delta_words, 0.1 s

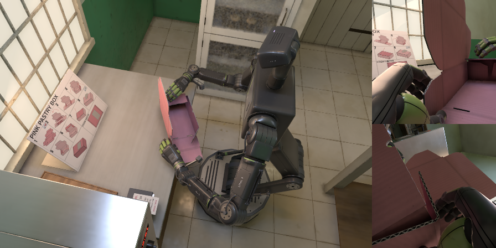R -31 1212 996, -69 53 -49, -1 -69 -73, 56, tips 15 11 124, 21 82 125, 4 82 126, -12 82 121, -28 84 109. L -19 1259 733, -7 56 83, 71 61 -35, 32, tips 16 -28 123, 21 -74 125, 4 -77 124, -13 -79 121, -28 -80 109. Base. Camera 2075, 4 83 56, 100 -4 0

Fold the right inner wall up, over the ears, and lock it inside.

R right 0 close 1t500500500i500499500m500500500r500500500l500500500 L right 2 tipaway 1 cw 2 tipleft 1 open 12t499512502i500495501m500496501r500499500l500498500 B500500500
